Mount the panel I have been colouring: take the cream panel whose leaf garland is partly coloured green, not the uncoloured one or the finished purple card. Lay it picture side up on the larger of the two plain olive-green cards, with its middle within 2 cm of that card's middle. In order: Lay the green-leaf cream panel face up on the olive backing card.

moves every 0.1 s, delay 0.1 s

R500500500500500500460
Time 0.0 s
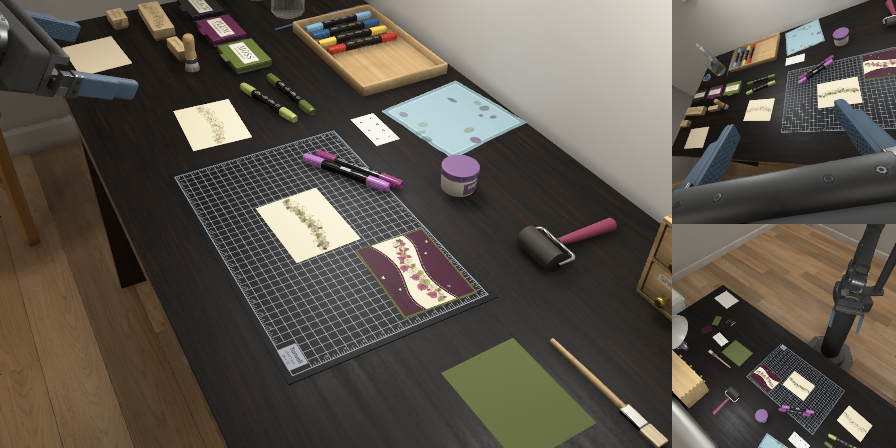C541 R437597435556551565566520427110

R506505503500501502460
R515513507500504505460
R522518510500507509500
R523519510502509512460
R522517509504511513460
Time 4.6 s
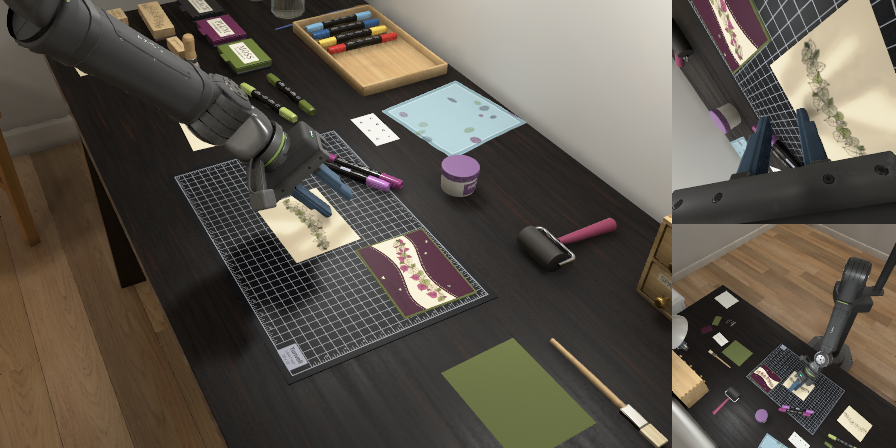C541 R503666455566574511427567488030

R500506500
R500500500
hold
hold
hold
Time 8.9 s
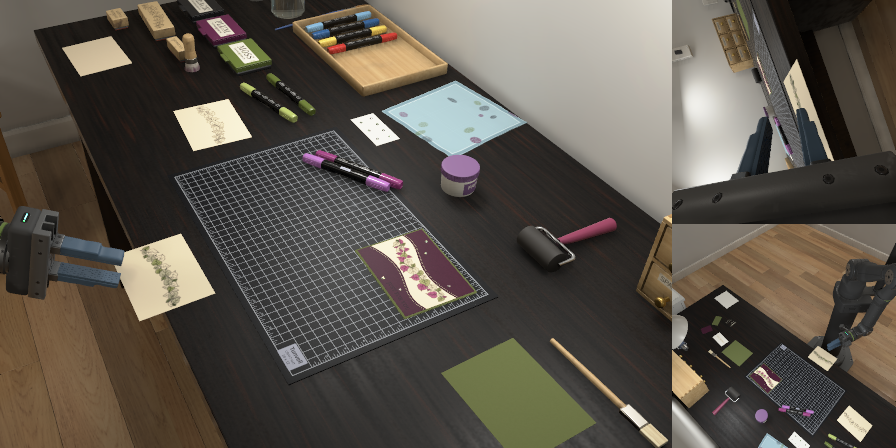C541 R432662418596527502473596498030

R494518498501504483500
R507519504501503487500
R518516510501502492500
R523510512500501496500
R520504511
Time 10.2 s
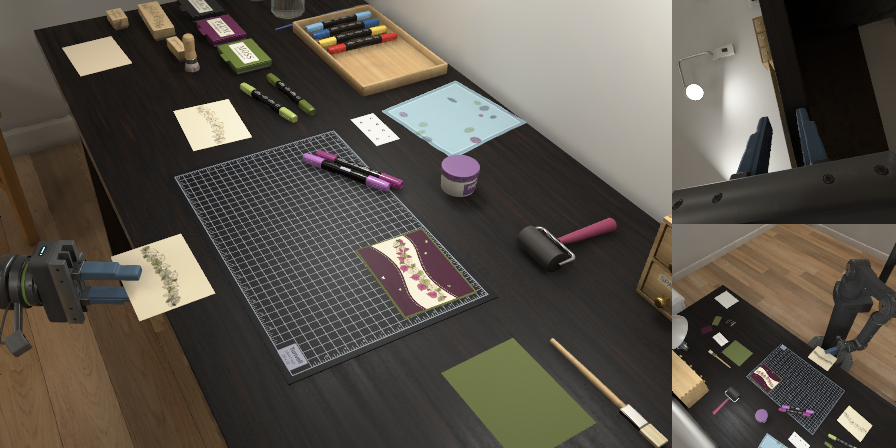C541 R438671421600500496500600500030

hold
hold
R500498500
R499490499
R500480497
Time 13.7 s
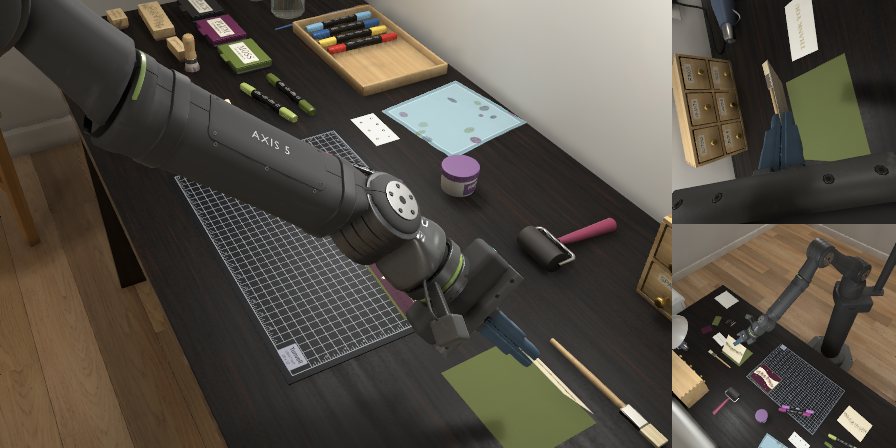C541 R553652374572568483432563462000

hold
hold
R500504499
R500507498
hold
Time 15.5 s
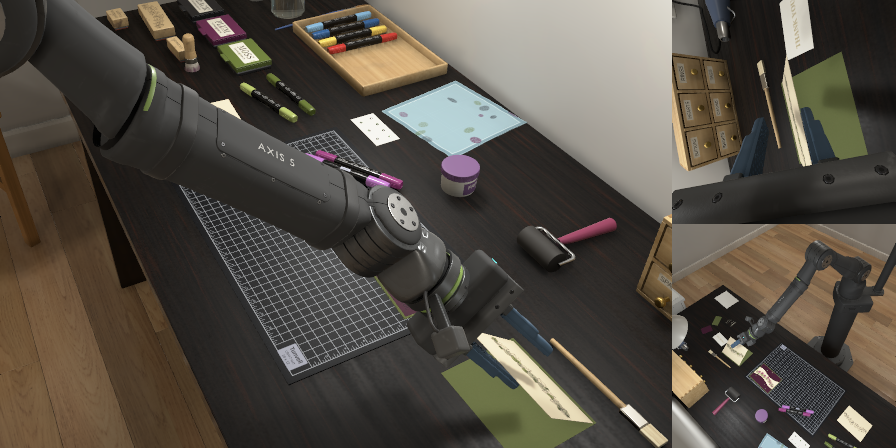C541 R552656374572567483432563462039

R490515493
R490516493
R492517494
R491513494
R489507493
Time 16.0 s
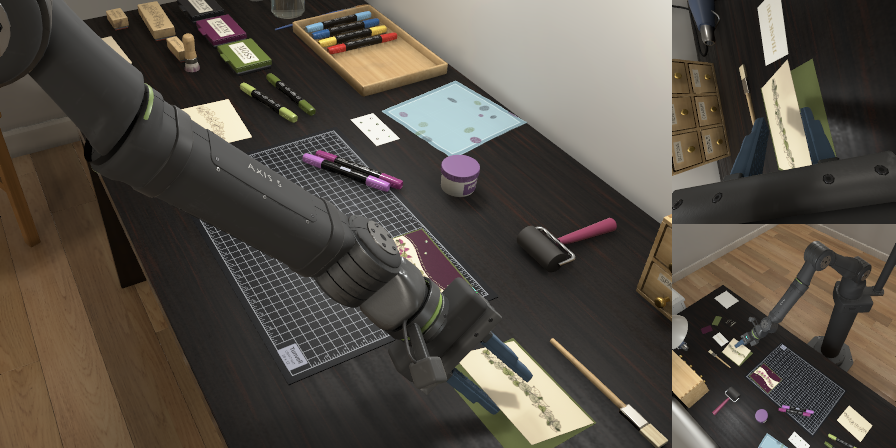C541 R548663371572567483432563462039

R485499491
R480495488
R479485487
R483474490
R487466493
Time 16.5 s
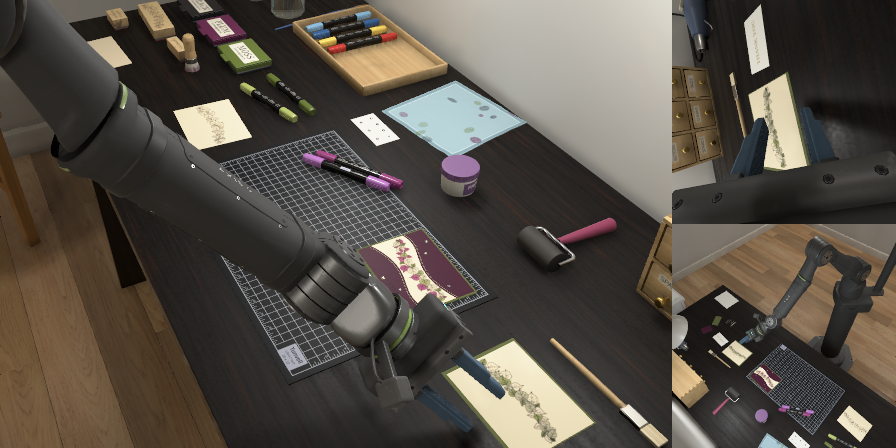C541 R538660365572567483432563462039

R489465494
R490468494
R492474495
R495483497
hold
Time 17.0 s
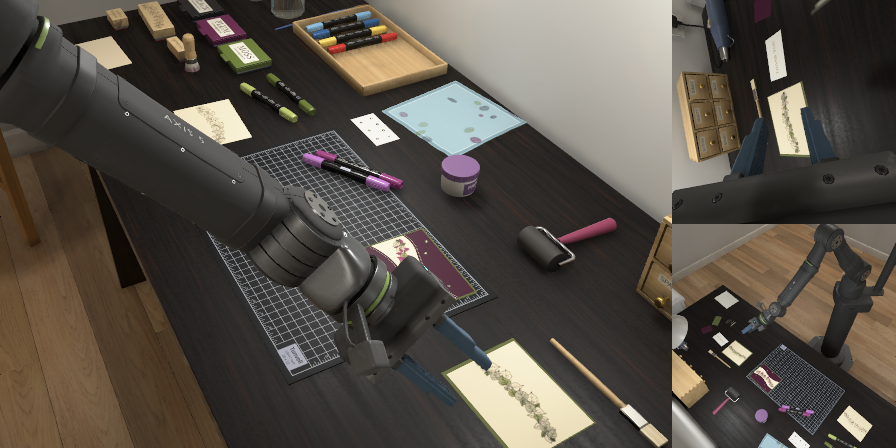C541 R533645363572567483432563462039

hold
hold
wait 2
R500499500
hold
R500500500
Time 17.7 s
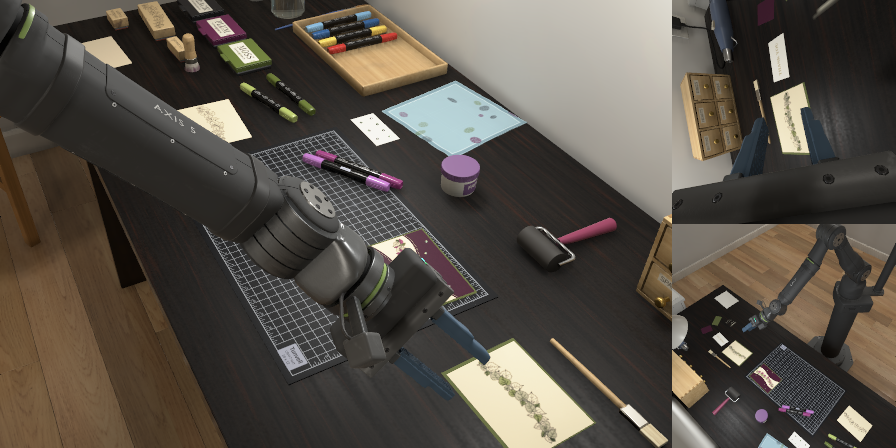C541 R533643362572567483432563462039

hold
hold
hold
hold
hold
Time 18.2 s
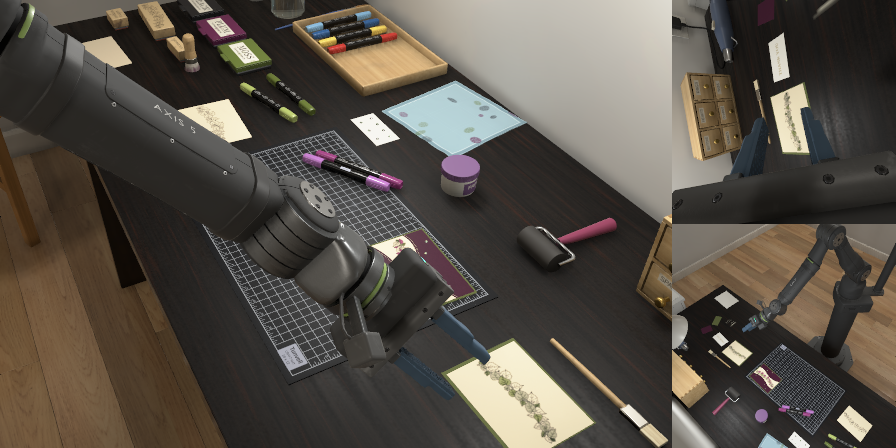C541 R533643362572567483432563462039

hold
hold
hold
hold
hold
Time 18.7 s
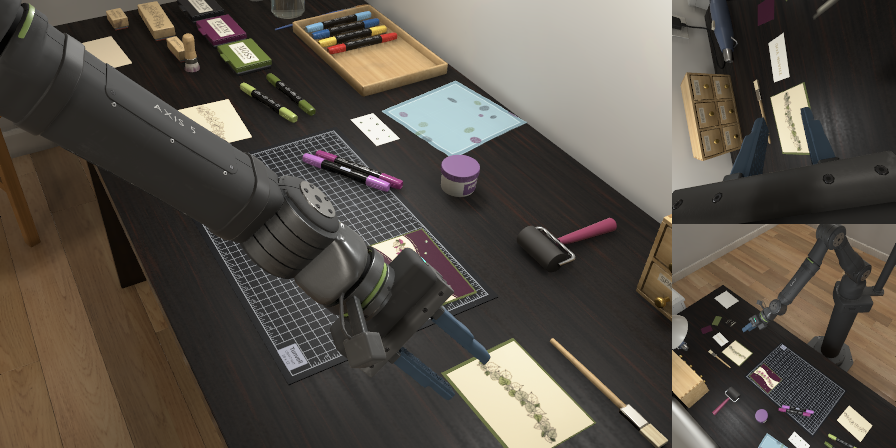C541 R533643362572567483432563462039

done
